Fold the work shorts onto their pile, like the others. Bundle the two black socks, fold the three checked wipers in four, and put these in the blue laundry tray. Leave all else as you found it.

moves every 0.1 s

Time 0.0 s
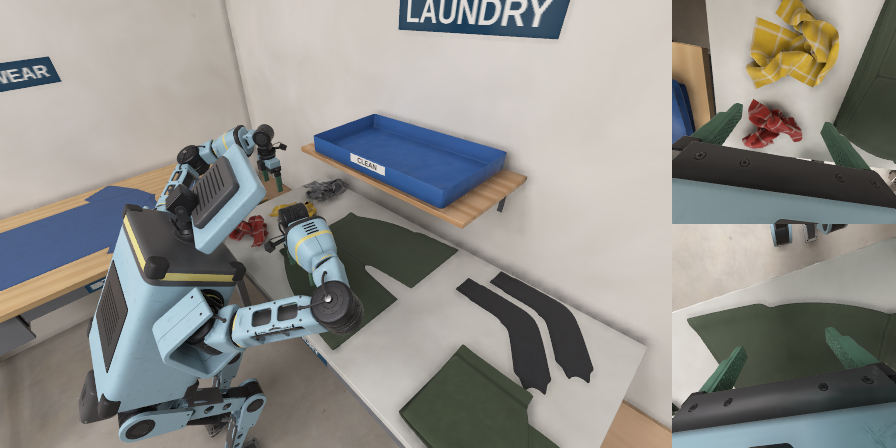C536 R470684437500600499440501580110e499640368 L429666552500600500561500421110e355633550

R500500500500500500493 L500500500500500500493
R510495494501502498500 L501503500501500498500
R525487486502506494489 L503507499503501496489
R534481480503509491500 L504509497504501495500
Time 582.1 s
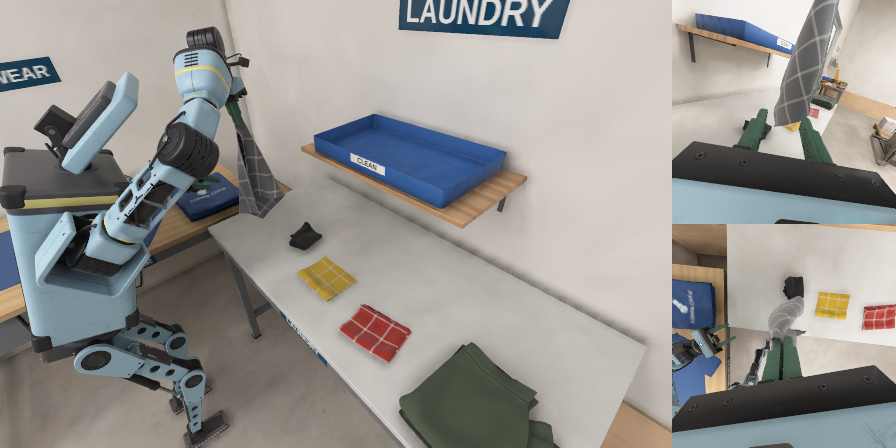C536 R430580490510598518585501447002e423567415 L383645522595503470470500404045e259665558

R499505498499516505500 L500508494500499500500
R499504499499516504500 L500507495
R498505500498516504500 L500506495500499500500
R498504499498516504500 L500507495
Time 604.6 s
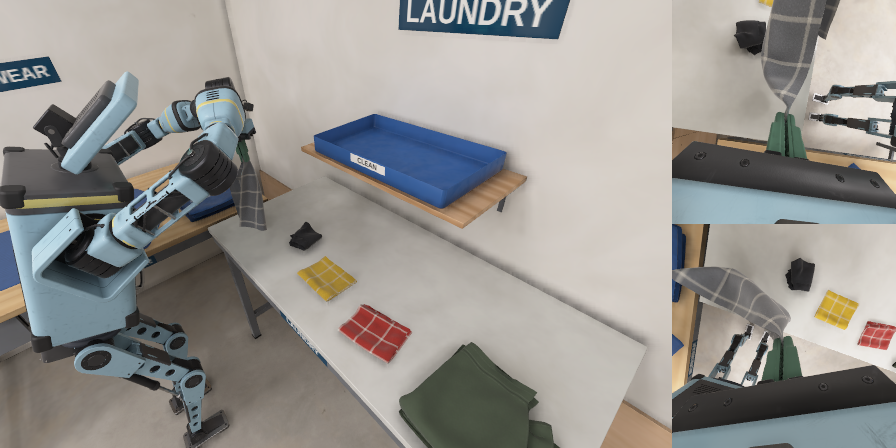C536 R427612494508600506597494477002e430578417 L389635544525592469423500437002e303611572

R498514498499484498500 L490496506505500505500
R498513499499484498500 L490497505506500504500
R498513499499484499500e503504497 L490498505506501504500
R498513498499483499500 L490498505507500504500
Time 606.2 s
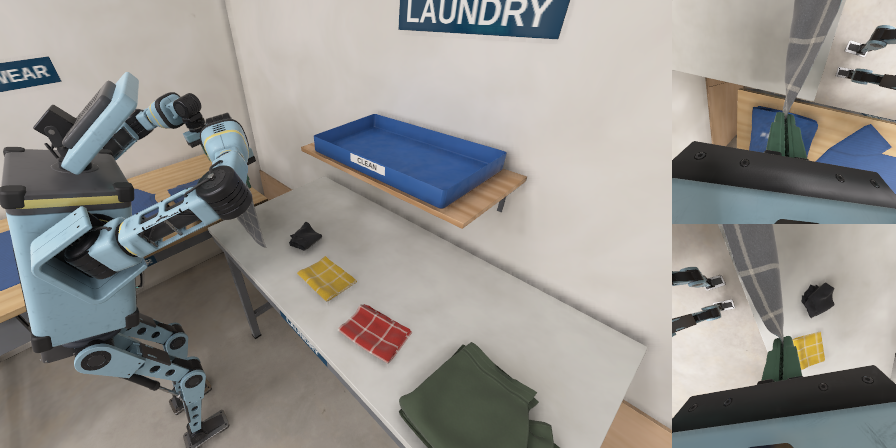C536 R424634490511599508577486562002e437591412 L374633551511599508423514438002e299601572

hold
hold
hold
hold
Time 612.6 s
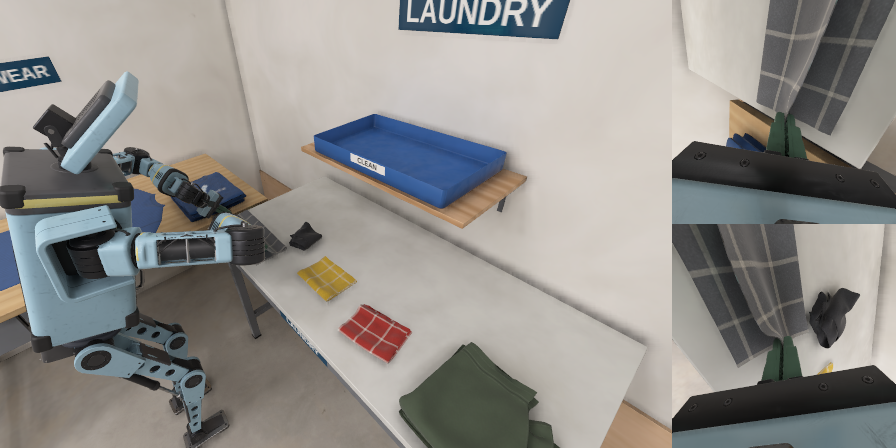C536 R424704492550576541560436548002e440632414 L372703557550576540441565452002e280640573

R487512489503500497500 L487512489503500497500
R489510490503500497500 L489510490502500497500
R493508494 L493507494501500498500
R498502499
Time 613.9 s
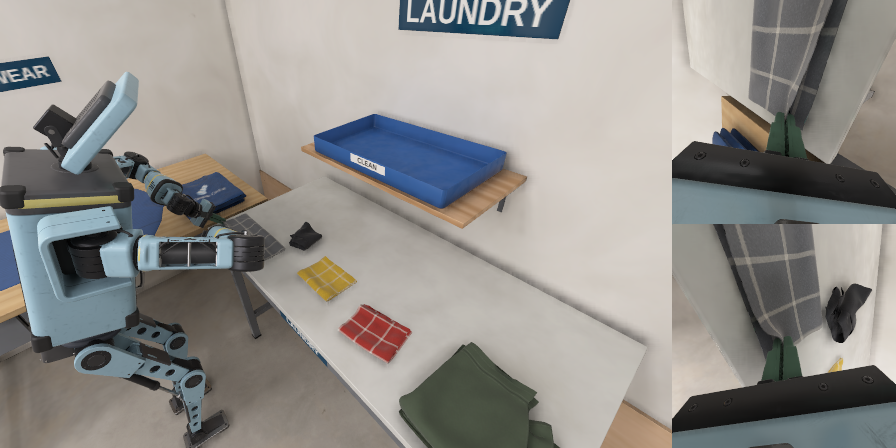C536 R418710487554572544556431545002e438638414 L365709552554572544444569455002e277645571

R499501500
hold
hold
R500498500500500500514 L500498499500499500514
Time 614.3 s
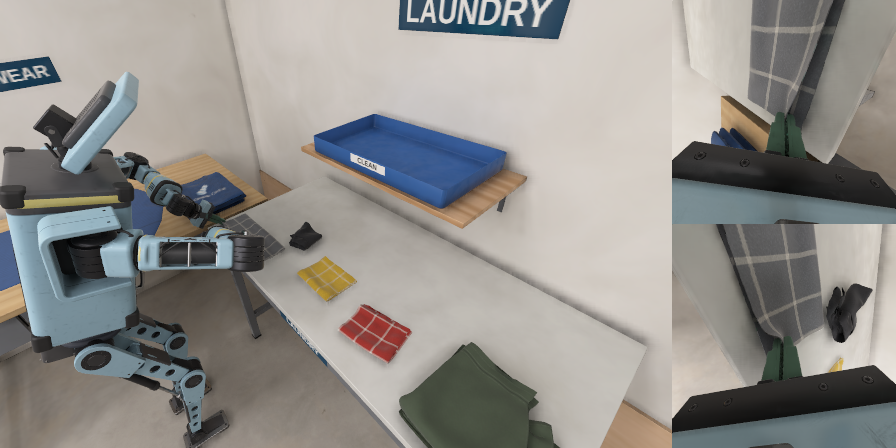C536 R418710487554572544556431545002e438639414 L365709552554572544444569455003e277645571

R499496499 L500496499
R495496496 L496496496
R491499492e500496505 L490498492
R488500489e499492510 L487500489
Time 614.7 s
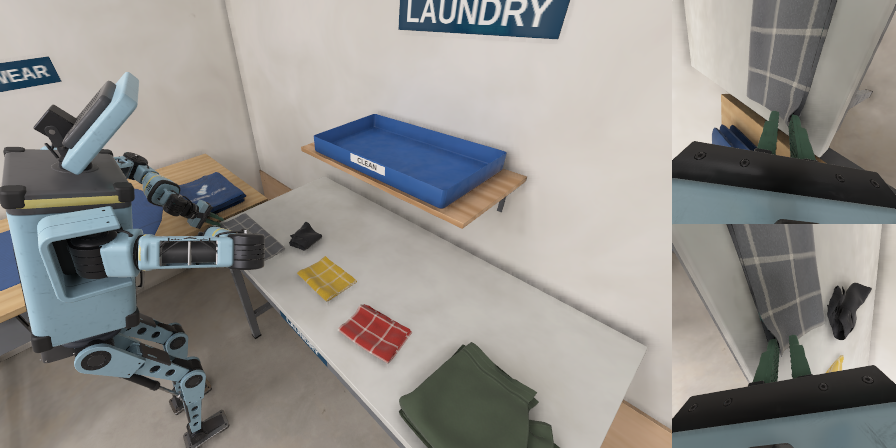C536 R415709485554572544556431545016e438638415 L362708549554572544444569455016e276645571

R487499489e499491510 L487500489
R488499490e498495508 L488499490
R490499492500500500505e499498505 L490498492499500500505
R493497494498500502500 L493496494498500502500
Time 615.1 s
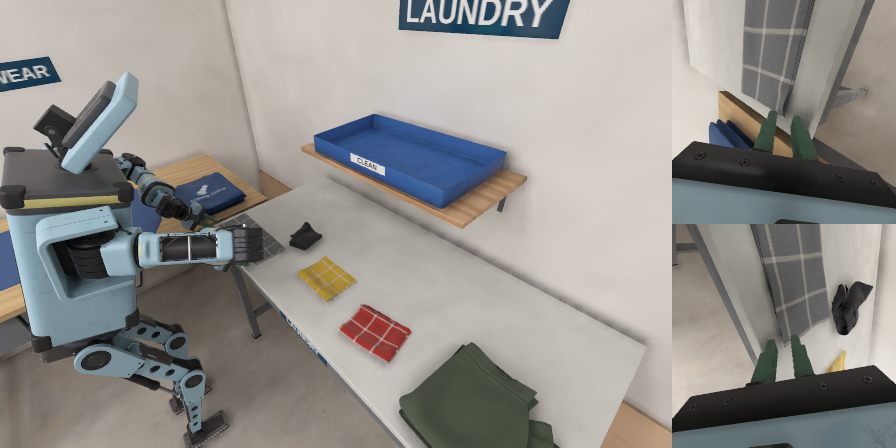C536 R410709481553572544556431545021e438635418 L357707545553573543444569454021e273646571

R495493496496500504505 L495494496497500504504
R497489497496500504500 L497489497496500505500
R497486497496500504505 L497486498496500505505
R497482498496500505500 L498482498496500504500
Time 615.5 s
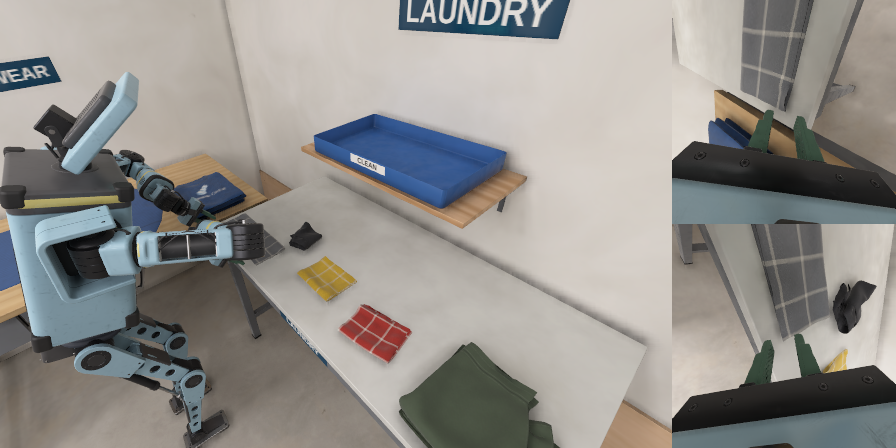C536 R408704480549577540560437549030e439631417 L356703544549578540440563451030e273642572

R498481498496500505500 L498482499497500504500
R499488499 L499488499498500503500
R500496500
hold
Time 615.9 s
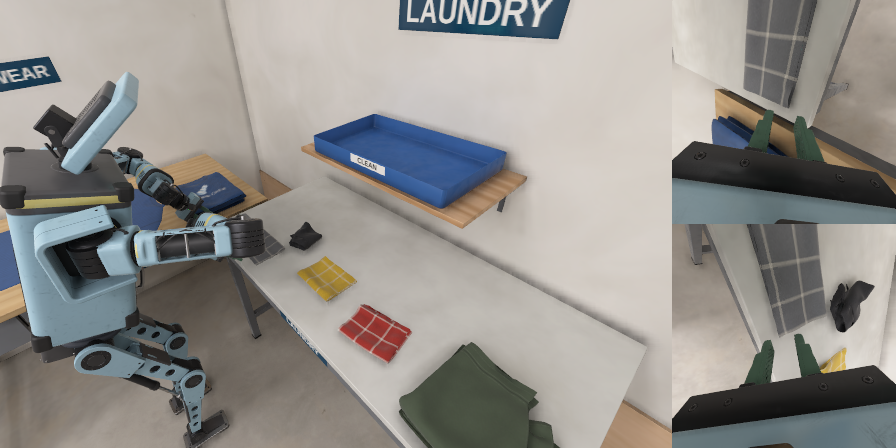C536 R408699479546581537563441551030e440627415 L356698544545581537437559449030e273639573

L500500500
L501498500499499500508
L508492499496495500500
L515486499493490500510
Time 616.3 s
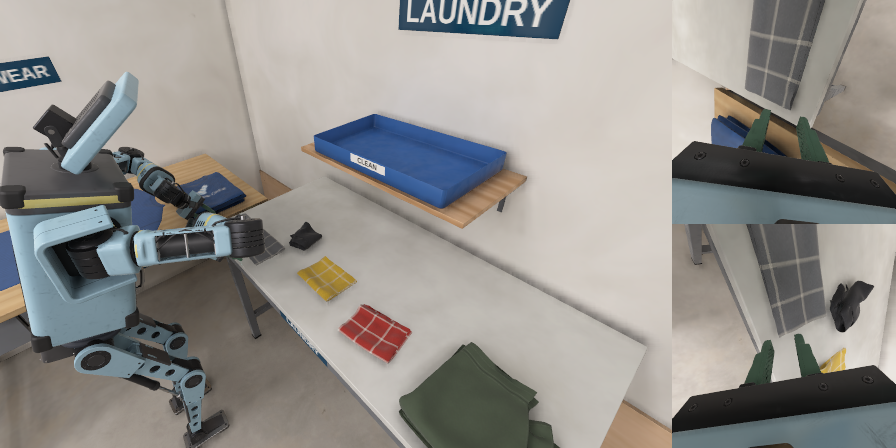C536 R408699479546581537563441551030e440627415 L358695543544582536440556443044e275639573

L518484499491487500500e524494502
L518484498490486500508e524493502
L518486497491486500500
L518488497491487500507
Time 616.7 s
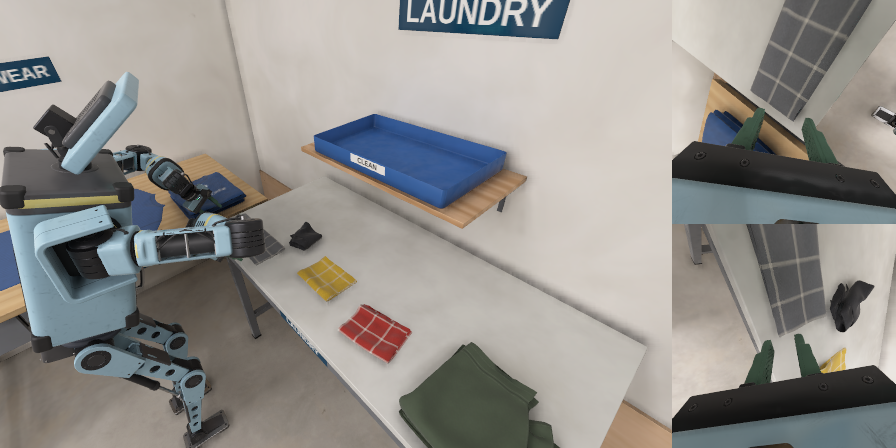C536 R408699479546581537563441551030e440627415 L366689542536587532454547424059e285637573

L519489497490487500500
L519491497490487500508
L519494497491487500500
L519497498491486499505
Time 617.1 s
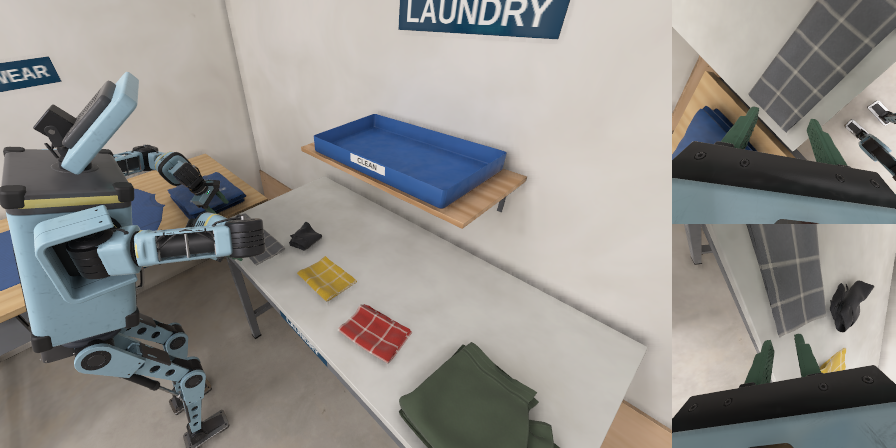C536 R408699479546581537563441551030e440627415 L374685541530592526471535411073e294637572

L520499498492486499500
L520501498493486499505
L520502498494485499500
L520503498494485500504
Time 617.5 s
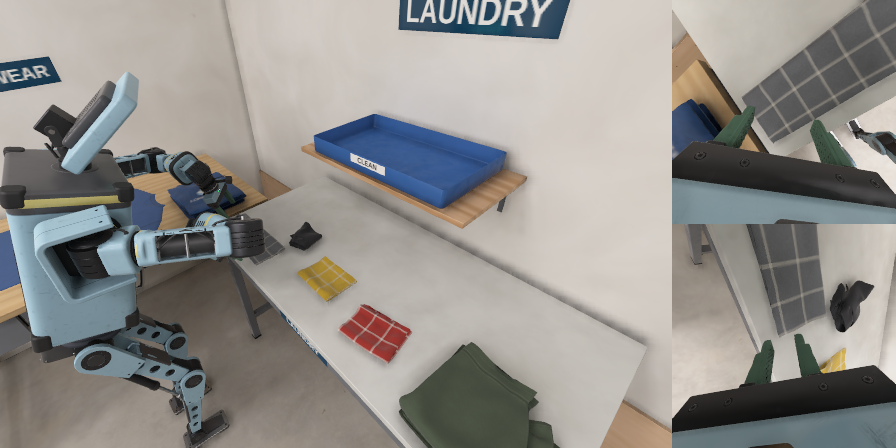C536 R408699479546581537563441551030e440627415 L383686540526594522493525403082e303640569

L521504498494485500500
L521506498494485499505
L521507498494485499500e518504492
L521508498494485499504
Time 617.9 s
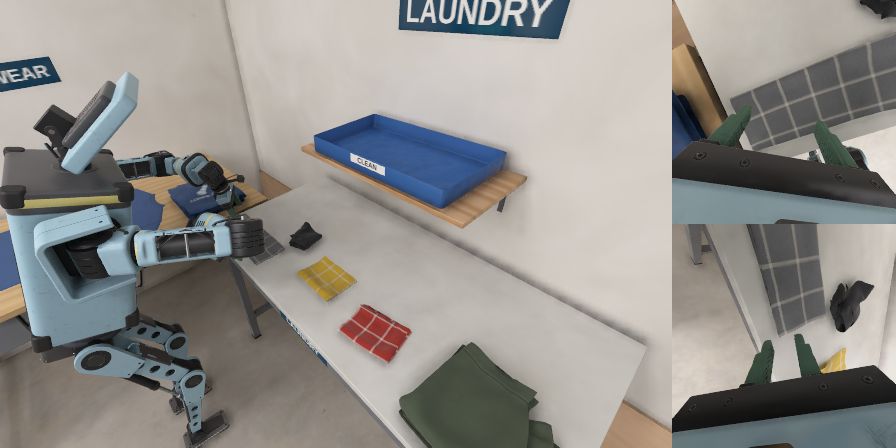C536 R408699479546581537563441551030e440627415 L392689539522596518516515402091e312642565

L522509498494485499500
L521510498494485499505
L521511498494485499500
L521512497494485499503
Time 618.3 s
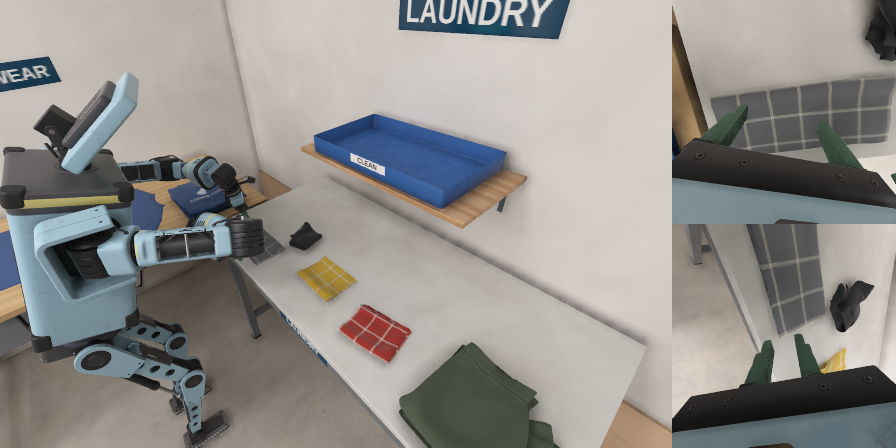C536 R408699479546581537563441551030e440627415 L401693537519597514538506408099e320646560

L521514496495485499500
L520517496495485499500
L520525496497485499500
L518532497499485499500
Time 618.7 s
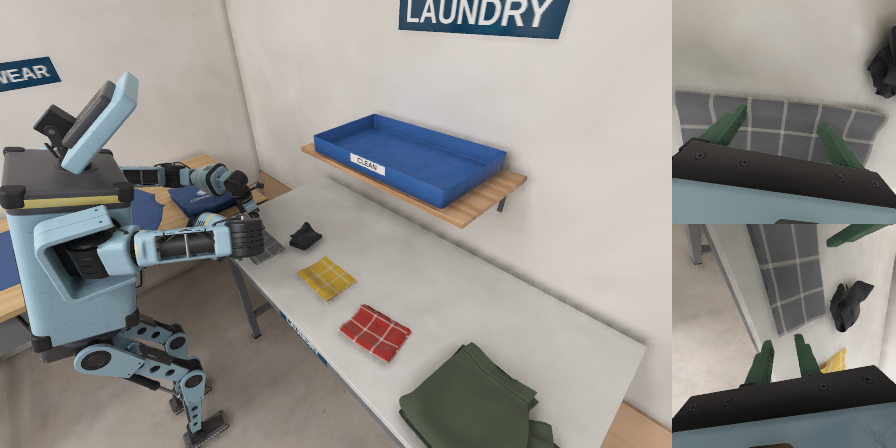C536 R408699479546581537563441551030e440627415 L410703535516598512558500419099e327650553

L511523497500491499500
L504508499
hold
L499500500500500500500
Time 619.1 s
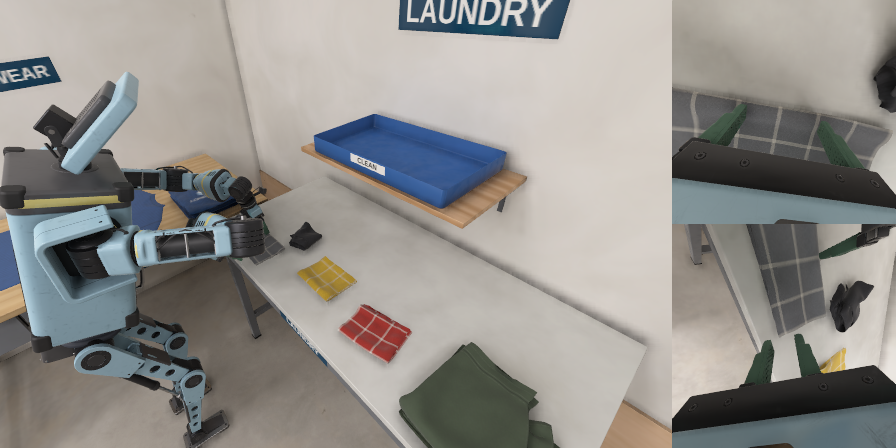C536 R408699479546581537563441551030e440627415 L412707535516598513562500422099e329653550

L499501500
L499507499
L498513498501501500500e498502500
L498510499
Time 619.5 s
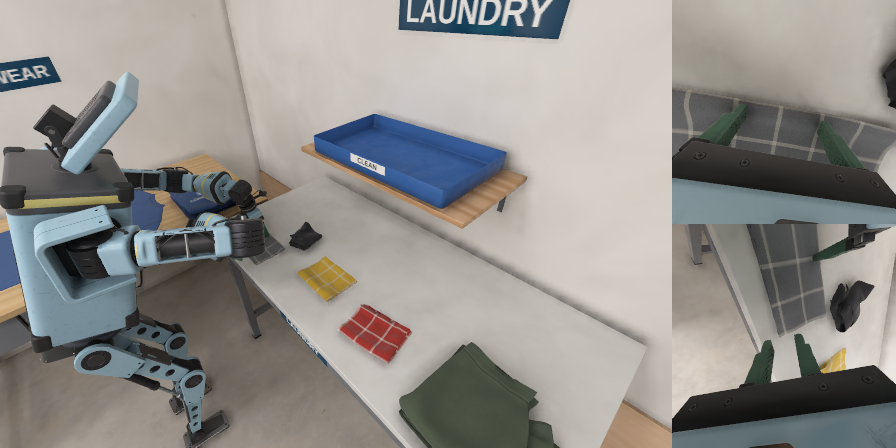C536 R408699479546581537563441551030e440627415 L411711534516598514562501422099e329654550

hold
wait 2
L500501500
L500502500
L500503500
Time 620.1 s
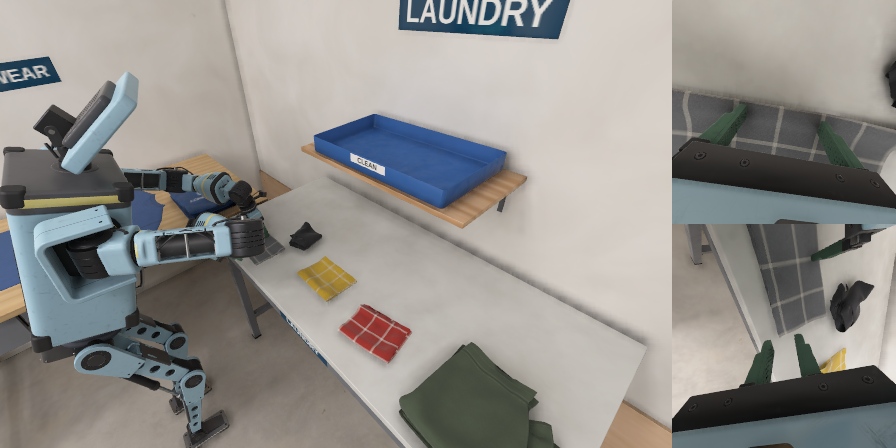C536 R408699479546581537563441551030e440627415 L411711535516598514562500422099e329654550

L500504500
L501504500
L501504500
hold
